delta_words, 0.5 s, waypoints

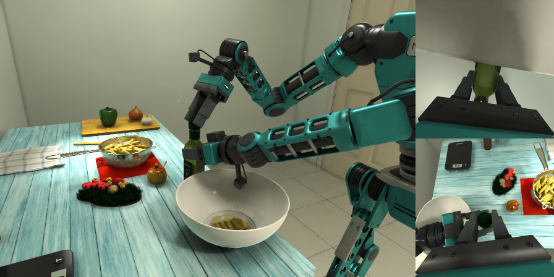R -30 194 677, -48 81 -33, -58 0 82, 32. L -29 283 675, -64 32 70, -74 0 -68, 47. Camera 418, 1 34 94, 100 -2 0

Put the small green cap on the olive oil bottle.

R down 4 near 1 cw 47 tipright 1 close 32 L right 0 tipaway 0 close 10
